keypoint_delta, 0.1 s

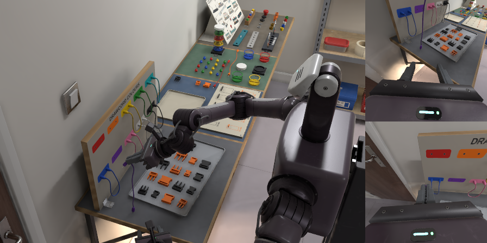R -180 1004 1045, -83 54 16, 19 0 98, 2. L -114 1176 879, -22 48 85, 97 0 25, 56. Base. Camera 1276, 0 63 78, 100 0 0

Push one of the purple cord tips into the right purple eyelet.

R525528491505507504504507495 L500500500 B500500500
